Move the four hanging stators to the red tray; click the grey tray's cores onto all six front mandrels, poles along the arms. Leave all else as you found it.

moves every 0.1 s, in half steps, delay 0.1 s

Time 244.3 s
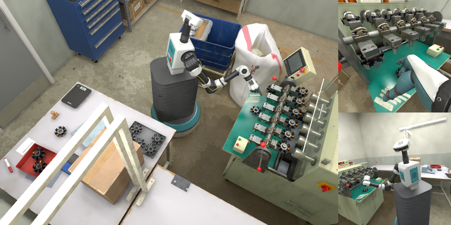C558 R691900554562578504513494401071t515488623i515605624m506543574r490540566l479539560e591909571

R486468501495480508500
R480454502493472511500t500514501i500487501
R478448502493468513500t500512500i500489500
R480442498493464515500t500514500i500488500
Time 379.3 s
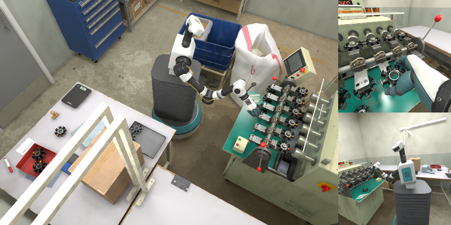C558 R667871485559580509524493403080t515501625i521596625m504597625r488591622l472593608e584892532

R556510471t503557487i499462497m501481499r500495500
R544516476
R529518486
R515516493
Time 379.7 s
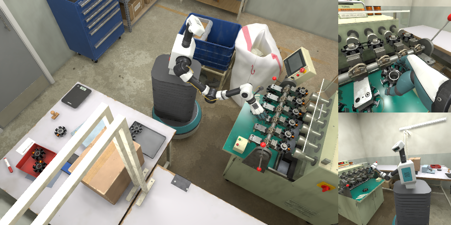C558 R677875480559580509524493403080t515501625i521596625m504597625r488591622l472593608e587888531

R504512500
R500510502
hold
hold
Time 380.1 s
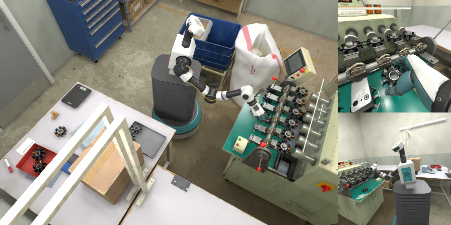C558 R678877479559580509524493403080t515502625i521596625m504597625r488591622l472593608e586888531

R498500502t501544494i499471500m501485500r500496500
Rt500515500i499490501m500495500r500499500
Rt500499500i500501500m500501500r500501500l500501500
Rt500497500i500503500m500503500r500503500l500503499
R498498504t500496500i500505500m500505500r500505500l500505498
Rt500491499i500508499m500510500r500514500l500511495
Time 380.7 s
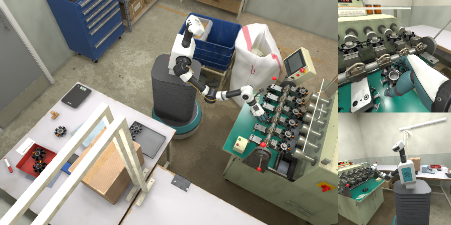C558 R678878479559580509524493403087t515498625i521599625m504599625r488593622l472594607e586889531

Rt500491498m500507500
Ri500503499
hold
hold
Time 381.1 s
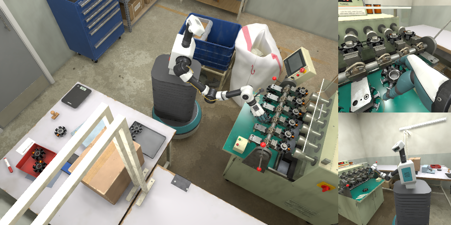C558 R678878479559580509524493403096t515489623i521606624m504607625r488606622l473602603e586889531

Rt500499500l499502499
hold
hold
hold
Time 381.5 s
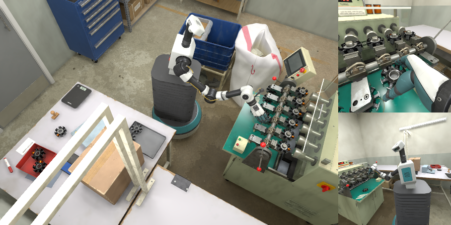C558 R678878479559580509524493403096t515488623i521606624m504607625r488606622l472604602e586889531

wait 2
R498494502
R498484502
R498470502
R496458500
R492454501500500498500
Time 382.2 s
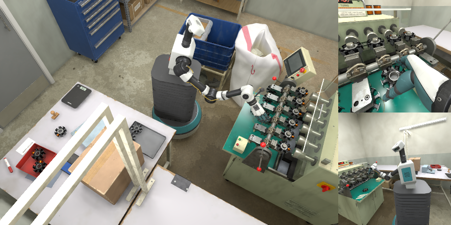C558 R678874479559580509524493403096t515488623i521606624m504607625r488606622l472604602e587886531

R488456499502500496500
R486466499502502496500
R490480499
hold
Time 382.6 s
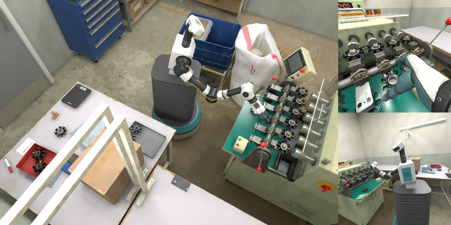C558 R676867479561579509523493403096t515488623i521606624m504607625r488606622l472604602e588885529

hold
hold
R500510504
R502522504
R504532504
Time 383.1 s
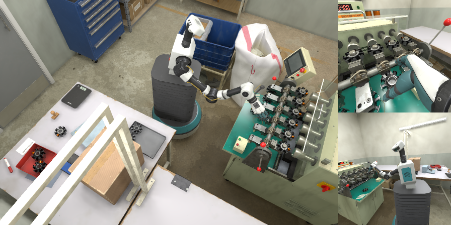C558 R676869479561579509523493403096t515488623i521606624m504607625r488606622l472604602e587886529

R504532504500500498500
R502532504
R500532504
R500528502
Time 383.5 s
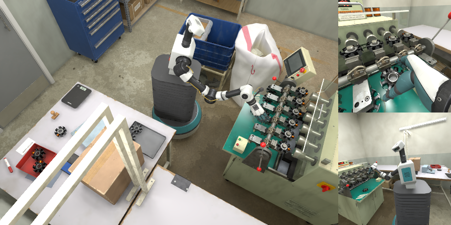C558 R677876479562578509523493403096t515488623i521606624m504607625r488606622l472604602e585890530

R500522502
R500512502
hold
hold
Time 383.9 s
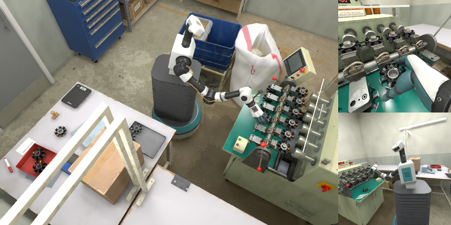C558 R677880479562578509523493403096t515488623i521606624m504607625r488606622l472604602e584891531

hold
Rt500511502i500483502m500488500r500489500l500491504
hold
Rt500513501i500492501m500488500r500489500
Rt500509502i499497501m501500500r500496500l500498501
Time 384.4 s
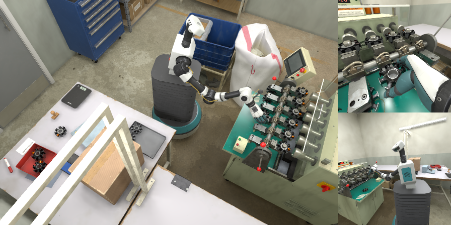C558 R677880479562578509523493403084t515496624i521595625m504595625r488595622l472595606e584891531

Rt501532501i499485501m500496500
Rt503553495i499471500m500489500
Rt504558490i499466499m500485499
R498496502t504557488i499464498m500482499r500497500l500498501
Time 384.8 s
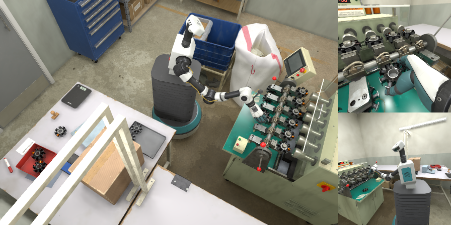C558 R677880479562578509523493403079t515502626i521596625m504597625r488594622l472595607e584891531

R496490502
R492478505i499463498
R475474510t504556488
R445478517
R418490523
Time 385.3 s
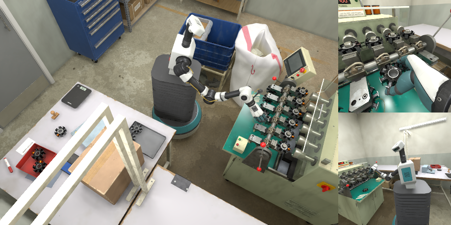C558 R674878480562578509523493403080t515502626i521596625m503597625r488591622l472593608e582893530

R404494526
R412510525
R431536520
R457566514500498502500
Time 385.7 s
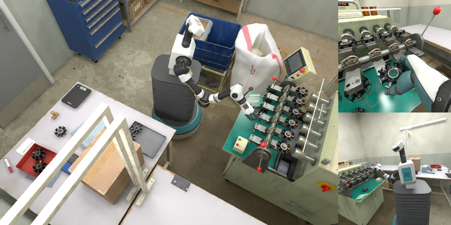C558 R657879484562578509523493403080t515501626i521596625m503597625r488591622l472593608e569903528

R479586508
R494596504
R500602504
R514582499
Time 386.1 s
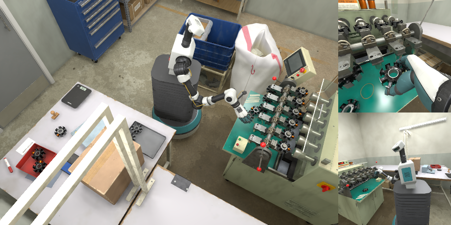C558 R653897485561579509524493403080t515501626i520596625m503597625r488591622l472593608e558911531

R534552495
R547518490
R547502492
R532494495
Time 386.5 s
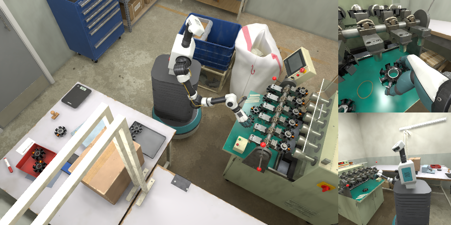C558 R661907484561579509524493403080t515501626i521596625m503597625r488591622l472593608e562910533

hold
hold
hold
R498494502
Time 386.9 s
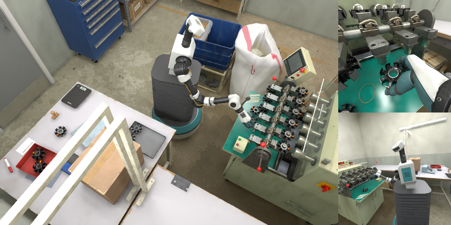C558 R663907483561579509524493403080t515501626i521596625m503597625r488591622l472593608e563909534

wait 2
R512494499
R528492496500502498500
R542492493
R546492492500504498500
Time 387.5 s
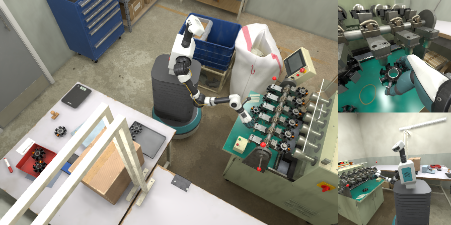C558 R667907482562578509523493403080t515501626i521596625m503597625r488591622l472593608e568907534

R542490493
R534490495500502498500
R518486498
R506484501
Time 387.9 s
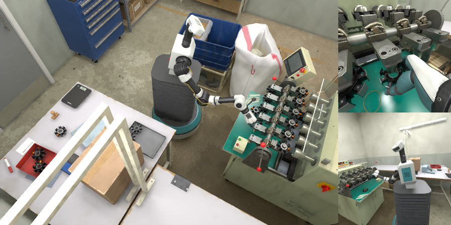C558 R676906480562578508521493403080t515501626i521596625m503597625r488591622l472593608e574903535

R498480502
R498478502
R498478502
R496482502
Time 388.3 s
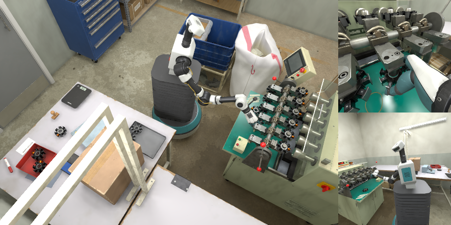C558 R676903480563577508521493403080t514501625i520596625m503597625r488591622l472593608e575902534

hold
R498490500
hold
hold
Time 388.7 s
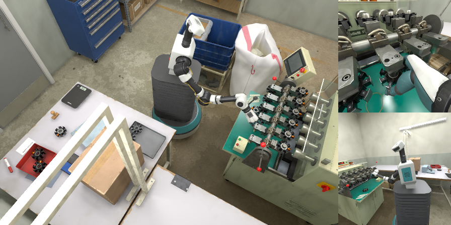C558 R676902480563578508521493403080t514501625i521596625m503596625r488591622l472593608e575901534

hold
R498482502
R498470502
R498458502
R498456500
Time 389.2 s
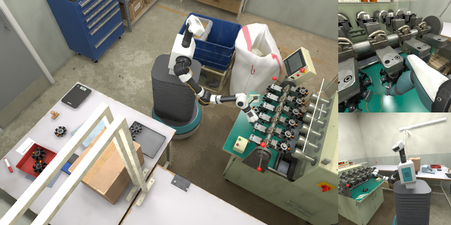C558 R676899480562578508521493403080t514501625i521596625m503596625r488591622l472593608e576900534

R498458500502500502500t506556489i500463498
R498462500502500504500
R498464500502500506500
R498458500502500504500t507556488m500481498r500492500
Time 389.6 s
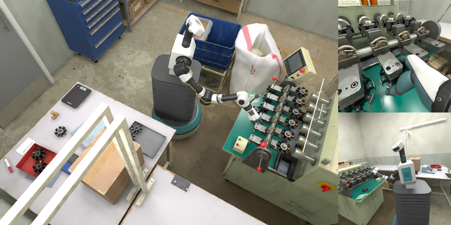C558 R676895480560579510521495402080t512501625i521596625m503597626r488591622l472593608e579898533

R496458500t507559487i499466499m501483499r500493500
R496460500500500498500
hold
hold
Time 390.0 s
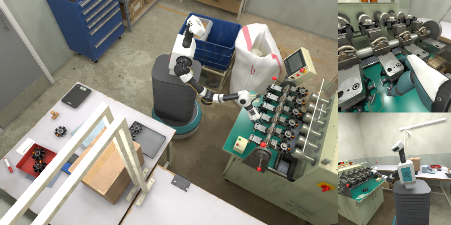C558 R676894481559580511521497402080t509501625i521596625m503597626r486590622l472593608e580897533

R494474501498500494500
R494488501495500492500
R494498501495500492500
R494508501496500494500
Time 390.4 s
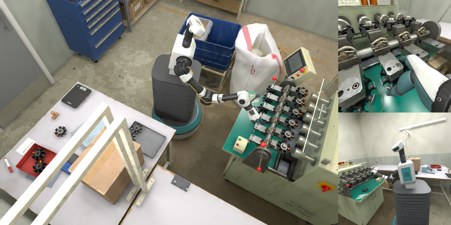C558 R676895481562578509521494402080t511501625i521596625m503597626r487590622l472593608e578899534

R496508500t507558487i499466498r501498500
Rr501502500
Rt503558486i499465498r501504500
Rt502558487r501500500
Rr500493500
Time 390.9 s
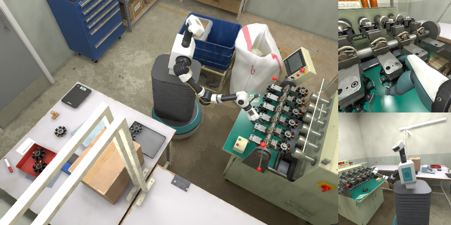C558 R676895481563577509521494402080t513502625i522596625m504597626r488591622l472593608e577899533

R498504500498500500500
Rt502558487r500498500
Rr501505499
hold
Rt499531498i499483501m500491500r500501500
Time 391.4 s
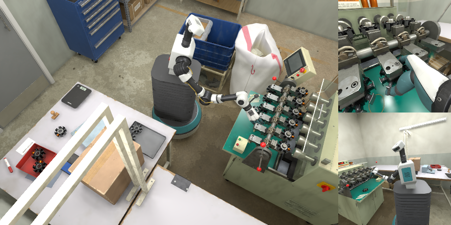C558 R676895481563577509521494402080t513501625i522596625m504597626r488590622l472593608e577899533

R498498500t501500500i500499500m500499500r499496501
R498496502t500498500i500502500m500502500r499498501l500502499
R498496502t500497500i500504500m500505500r500502500l500504498
Rt501494500i500509500m500509500r500512500l500510495
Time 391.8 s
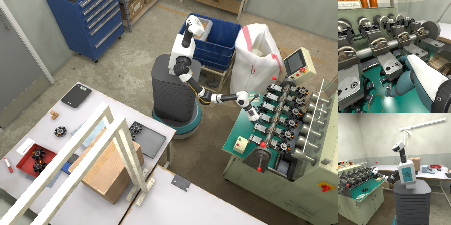C558 R676895480563577508521493402086t513497625i522598625m504598626r487589622l472594607e577899533

Rt502492499m500506500r500516500l500509496
Rt502491498i499504500
Rt501497499l500502499
hold
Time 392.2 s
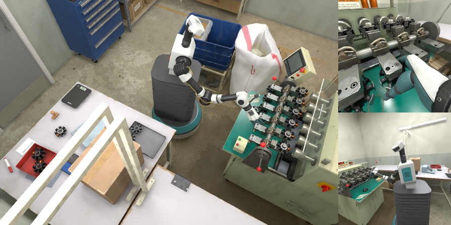C558 R676895480563577508521493403096t515488623i522606624m504605626r487605622l472604603e577899533

Rr501501499
hold
hold
R494502504500504500500
R486510503500512500500i499499500
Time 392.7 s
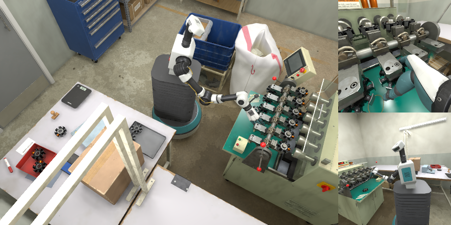C558 R676895480563577508521493402096t515489623i521605624m504605626r488606621l472604602e577899534

R472518504500520500500
R462524507500522500500
R449522512500518500500
R435512519500508500500m500501499
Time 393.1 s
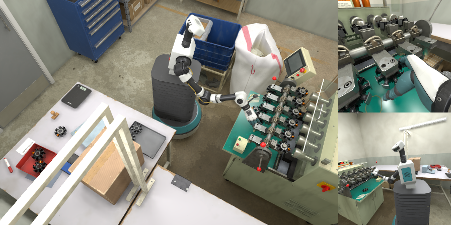C558 R671899480563577500509493401096t515489623i521603625m504605626r488606621l472604602e573904537

R430500522500498500500
R428498522
R437498519500494500500
R451498516
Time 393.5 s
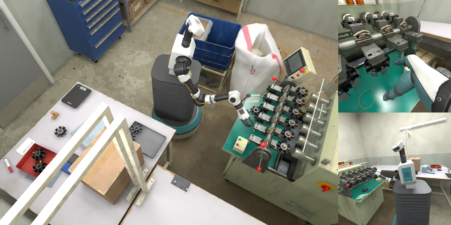C558 R657900484564577500509493401096t515489623i520600626m504605625r488606621l472604602e562911537

R471496510
hold
R496496502
hold
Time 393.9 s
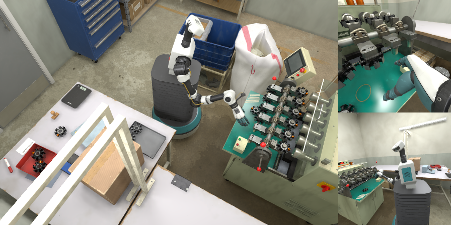C558 R652900486564577501510493401096t515489623i520600626m504605625r488606621l472604602e559913537

R498496502
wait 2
Ri500505498m500499500
Ri499505498m500485500r500491501l500498501
Rt500499500i497505498m501454485r500467497l501480507
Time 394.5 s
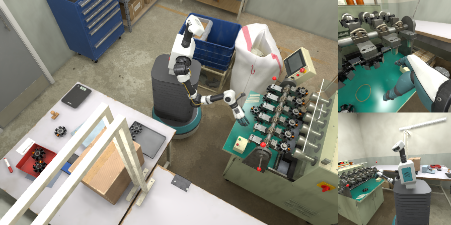C558 R652900486564577501510493401096t515489623i520601626m504602625r488604622l472603603e559913537

Ri495505498m502446465r501440474l505449498
Rm502459454r502446448l507438471
Rm502482465r502470453l504459453
Rm501495483r501494475l501486462
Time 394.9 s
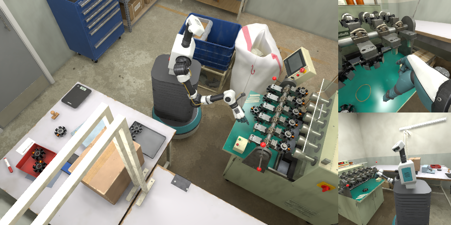C558 R652900486564577501510493401072t515488623i515605624m506545580r489540576l479538579e559913537

Rm500499494l500500485
Rr500500495l501501494
R496488500500496502500t500511501i500489501
R492472497498492504500
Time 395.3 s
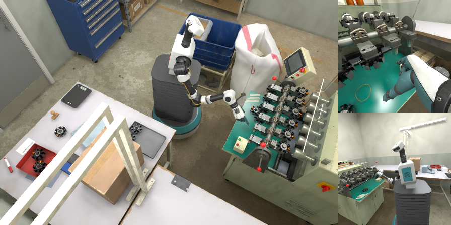C558 R652900486563577502511493401068t515490624i515602625m506544574r490540567l479539560e559912536

R485448491497486506500t500514501i500486501
R481426486497478508500t500512500i500487500
R474410482497472510500t500513500i500487500
R472400480495470510500t500513500i500488500
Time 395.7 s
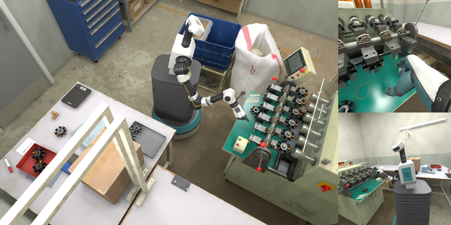C558 R648888483558581508525492403042t515507624i515584625m506544574r490540566l479539560e559907524

R470398482495470510500t500511500i500495500
R472398482495470512500t500503500i500495500
R472400482495468512500t500502500i500496500
R468400479495468512500t500502500
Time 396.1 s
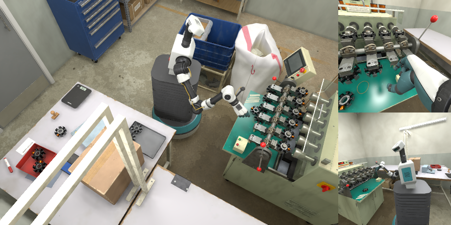C558 R643868479549586517545491411030t515516624i515576625m506544574r490540566l479539560e559893506

R462406475495470510500t500505499i500494499
R455410470495470510500t501521496i502479496m500500497r500501498l500500498
R447418466497470510500t500506499i500494499m500500499r500501499l500500499
R441426461497470510500t500496501i499506501m500500501r500501500l500500501
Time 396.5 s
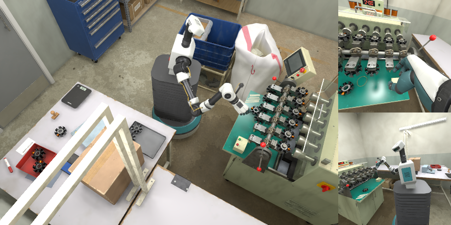C558 R634852473538590523563493423008t515530622i516562623m506544572r490540565l479539558e552876489

R434434455497472510500m500500502r500500501l500500501
R430444454495474510500
R426450452495474510500
R424458452497474508500i500501500
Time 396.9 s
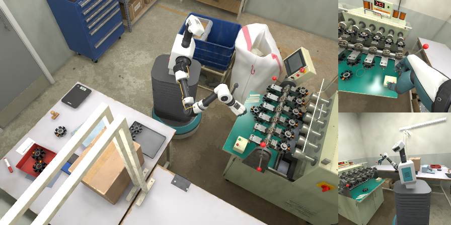C558 R619841463526593526577496436025t515519624i515574625m506544574r490540566l478539559e536859479

R426458452497476508500
R428460454497478508500
R441466461497480506500
R453474470499486506500
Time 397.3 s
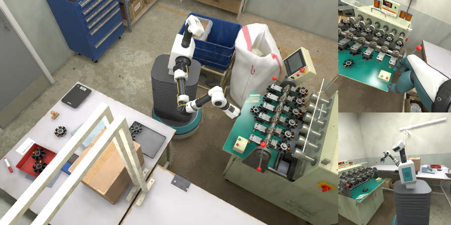C558 R605834453517595527586499449025t515519624i515575625m506544574r490540566l478539559e528849477

R473482484498492504500
R488490497
hold
hold
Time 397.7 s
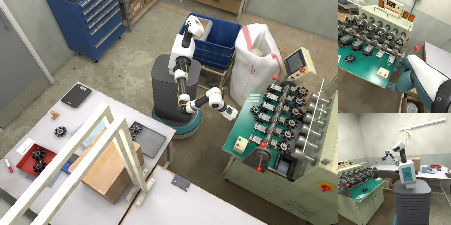C558 R602832451515595527588500452025t515519624i515575625m506544574r490540566l478539559e529848477

hold
hold
B498500495
B495499485
B491499474
